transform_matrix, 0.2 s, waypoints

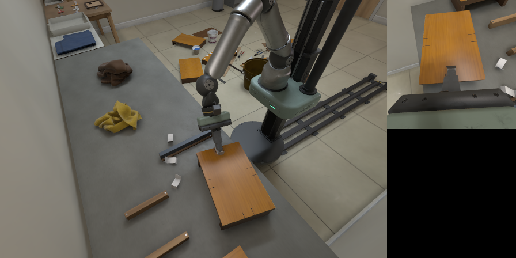R 602 261 913, 15 62 -77, 97 -24 0, 0. Base. Camera 867 578 1496, -30 -57 -76, -86 50 -4
matrix: 0.180 0.971 0.154 0.602 0.745 -0.237 0.624 0.261 0.643 0.002 -0.766 0.913; gripper: 0.000
base: 0.000 0.000 0.000

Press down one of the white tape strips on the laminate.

matrix: 0.142 0.984 0.105 0.611 0.779 -0.177 0.601 0.242 0.610 -0.003 -0.792 0.933
